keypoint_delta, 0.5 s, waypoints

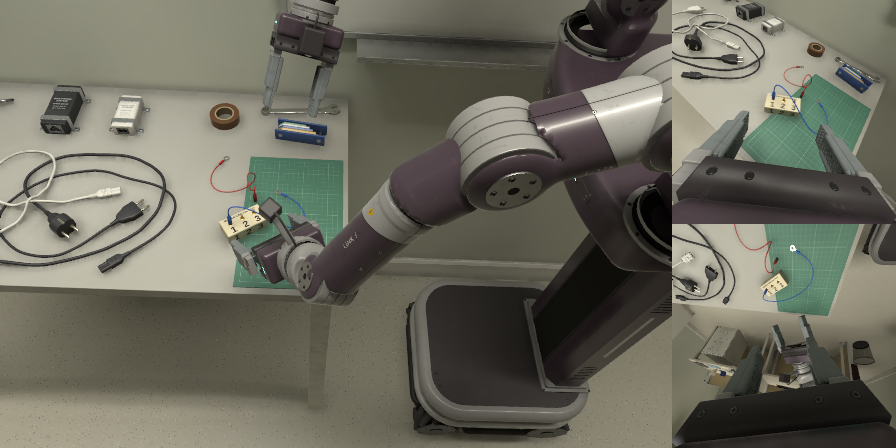R -39 573 619, -22 82 -53, 95 31 7, 60. L -75 736 483, -43 60 68, 84 0 54, 94. Camera 834, 4 82 57, 100 -5 0

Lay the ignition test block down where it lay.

done
